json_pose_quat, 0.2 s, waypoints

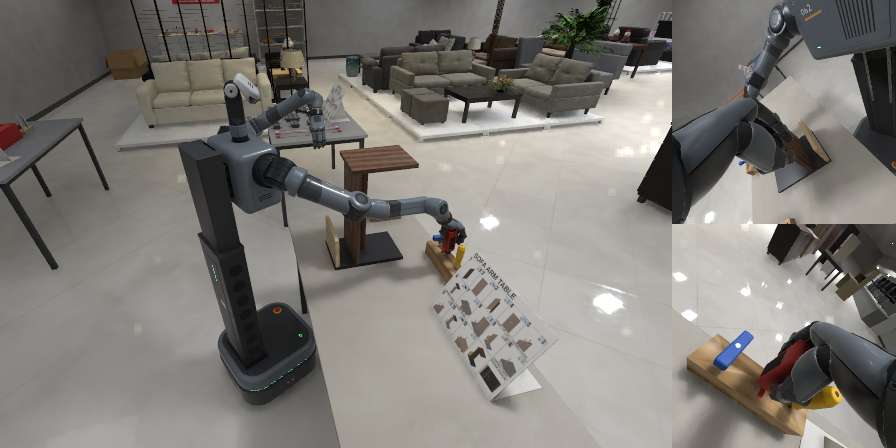R 691 -568 888, 0 -1 -100, 92 -40 0, 40, tips 17 18 124, 26 75 125, 6 74 125, -15 73 121. L 460 82 1199, -7 -10 -99, 47 88 -12, 10, tips 17 -34 123, 25 -60 124, 6 -60 125, -14 -61 120. Base. Camera -471 -1195 1799, 53 64 -56, 77 -64 -1
{"right": {"position": [0.691, -0.568, 0.888], "rotation": [0.002, 0.836, 0.548, -0.002], "gripper": 0.040, "thumb": [0.017, 0.018, 0.124], "index": [0.026, 0.075, 0.125], "middle": [0.006, 0.074, 0.125], "ring": [-0.015, 0.073, 0.121]}, "left": {"position": [0.460, 0.082, 1.199], "rotation": [0.019, -0.243, -0.968, 0.057], "gripper": 0.010, "thumb": [0.017, -0.034, 0.123], "index": [0.025, -0.060, 0.124], "middle": [0.006, -0.060, 0.125], "ring": [-0.014, -0.061, 0.120]}, "base": [0.000, 0.000, 0.000]}

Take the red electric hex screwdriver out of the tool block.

{"right": {"gripper": 0.034, "thumb": [0.018, 0.025, 0.123], "index": [0.026, 0.070, 0.124], "middle": [0.006, 0.072, 0.124], "ring": [-0.015, 0.068, 0.121]}, "left": {"gripper": 0.011, "index": [0.024, -0.060, 0.125], "ring": [-0.013, -0.061, 0.120]}}
